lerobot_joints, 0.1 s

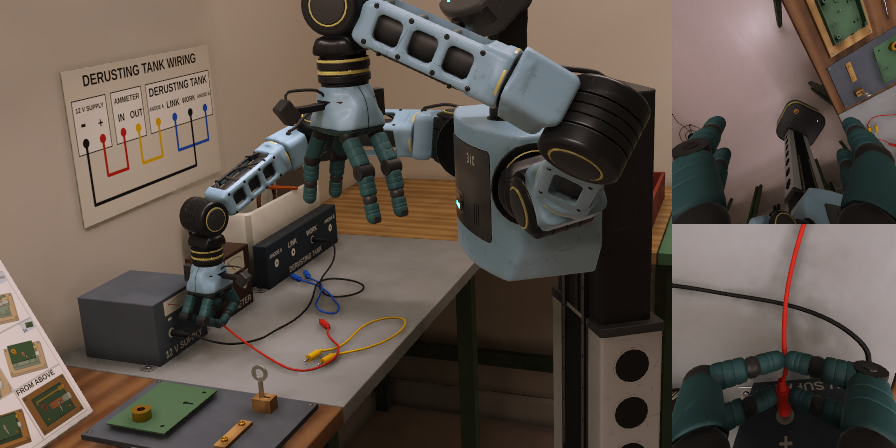R joints 96 36 -117 77 99 -67 -15, 557 -230 34, 3 -2 -100, 60 80 1, 0, tips 19 -7 109, 19 7 108, -19 11 108, -19 -13 108. L joints 169 63 -134 98 -56 116 -35, 361 360 408, 0 0 -100, 43 -90 0, 112, tips 19 66 131, 19 -66 131, -19 -66 131, -19 66 131. Torso joints 681. Base. Camera 506 1359 664, -12 -96 -27, -99 14 -7
{"right_j1.pos": 96.2, "right_j2.pos": 36.3, "right_j3.pos": -117.3, "right_j4.pos": 77.0, "right_j5.pos": 98.7, "right_j6.pos": -67.3, "right_j7.pos": -14.6, "right_grip.pos": 0, "right_thumb_x.pos": 18.6, "right_thumb_y.pos": -6.6, "right_thumb_z.pos": 108.6, "right_index_x.pos": 18.6, "right_index_y.pos": 7.2, "right_index_z.pos": 107.8, "right_middle_x.pos": -18.6, "right_middle_y.pos": 10.6, "right_middle_z.pos": 107.7, "right_ring_x.pos": -18.6, "right_ring_y.pos": -12.8, "right_ring_z.pos": 108.3, "left_j1.pos": 169.2, "left_j2.pos": 63.3, "left_j3.pos": -134.0, "left_j4.pos": 98.4, "left_j5.pos": -55.8, "left_j6.pos": 115.6, "left_j7.pos": -34.9, "left_grip.pos": 100, "left_thumb_x.pos": 18.6, "left_thumb_y.pos": 66.1, "left_thumb_z.pos": 131.0, "left_index_x.pos": 18.6, "left_index_y.pos": -66.1, "left_index_z.pos": 131.0, "left_middle_x.pos": -18.6, "left_middle_y.pos": -66.1, "left_middle_z.pos": 131.0, "left_ring_x.pos": -18.6, "left_ring_y.pos": 66.1, "left_ring_z.pos": 131.0, "t1.pos": 680.8, "forward.pos": 0.0, "left.pos": 0.0, "turn_left.pos": 0.0}

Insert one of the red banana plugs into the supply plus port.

{"right_j1.pos": 95.7, "right_j2.pos": 36.0, "right_j3.pos": -117.0, "right_j4.pos": 76.0, "right_j5.pos": 98.8, "right_j6.pos": -67.3, "right_j7.pos": -17.5, "right_grip.pos": 0, "right_thumb_x.pos": 18.6, "right_thumb_y.pos": -2.1, "right_thumb_z.pos": 105.0, "right_index_x.pos": 18.6, "right_index_y.pos": 0.8, "right_index_z.pos": 103.6, "right_middle_x.pos": -18.6, "right_middle_y.pos": 4.9, "right_middle_z.pos": 103.7, "right_ring_x.pos": -18.6, "right_ring_y.pos": -4.9, "right_ring_z.pos": 103.3, "left_j1.pos": 169.0, "left_j2.pos": 63.2, "left_j3.pos": -134.1, "left_j4.pos": 98.2, "left_j5.pos": -55.8, "left_j6.pos": 115.5, "left_j7.pos": -35.0, "left_grip.pos": 100, "left_thumb_x.pos": 18.6, "left_thumb_y.pos": 66.1, "left_thumb_z.pos": 131.0, "left_index_x.pos": 18.6, "left_index_y.pos": -66.1, "left_index_z.pos": 131.0, "left_middle_x.pos": -18.6, "left_middle_y.pos": -66.1, "left_middle_z.pos": 131.0, "left_ring_x.pos": -18.6, "left_ring_y.pos": 66.1, "left_ring_z.pos": 131.0, "t1.pos": 680.7, "forward.pos": 0.1, "left.pos": 0.0, "turn_left.pos": 0.0}
